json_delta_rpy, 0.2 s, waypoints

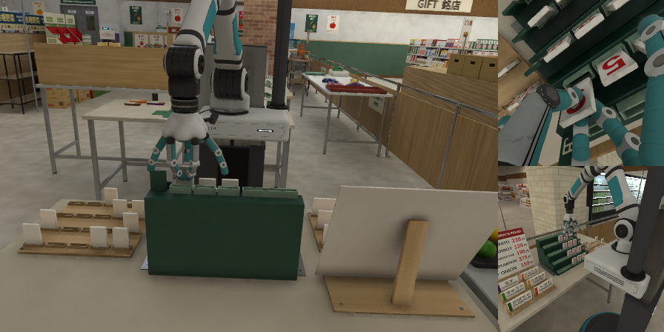R 580 -68 217, 0 0 -100, 100 1 0, 6, tips 0 -10 146, 89 -29 145, 6 9 146, -7 9 146, -89 -29 145. Base. Camera 1388 75 531, -94 1 -34, -1 100 4

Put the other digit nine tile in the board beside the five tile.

{"arm": {"position": {"x": 0.2, "y": 0.0, "z": -7.8}, "grip": 0.00, "thumb": {"thumb_x": 0.0, "thumb_y": 9.9, "thumb_z": -6.0}, "index": {"index_x": -0.4, "index_y": 0.1, "index_z": 0.2}, "middle": {"middle_x": -5.3, "middle_y": -7.3, "middle_z": -5.1}, "ring": {"ring_x": 5.4, "ring_y": -7.3, "ring_z": -5.2}, "little": {"little_x": 0.1, "little_y": 0.1, "little_z": 0.1}}}
